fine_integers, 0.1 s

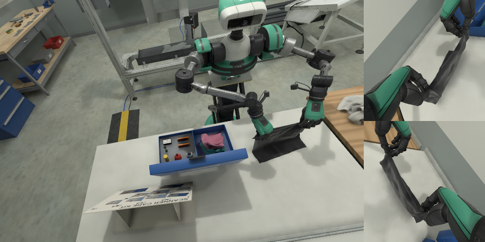R 546 -14 1014, -7 -5 -100, 84 54 -9, 0, tips 14 38 124, 21 50 125, 4 49 126, -13 47 121, -27 49 109. L 528 205 1017, -7 3 -100, -93 37 8, 0, tips 16 -40 123, 21 -54 125, 4 -55 125, -12 -51 121, -28 -52 109. Base. Camera 974 -364 1781, -62 -4 -78, 12 98 -14
54616,-1414,101443,-14902,-27204,1236,0,1368,3809,12414,2118,4995,12546,450,4923,12606,-1280,4721,12129,-2726,4929,10946,52765,20481,101747,17378,-25583,-966,0,1586,-4034,12267,2076,-5441,12468,420,-5475,12473,-1219,-5055,12148,-2760,-5245,10911,0,0,0

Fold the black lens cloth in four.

56907,-1396,103198,-15035,-27442,519,0,1613,5238,11929,2048,3929,12139,432,4393,12347,-1280,4716,12130,-2717,4926,10946,54995,20501,103503,17787,-25698,-353,0,1657,-4924,11949,2034,-4844,12250,469,-5220,12353,-1220,-5049,12149,-2763,-5239,10912,-18,10,-2
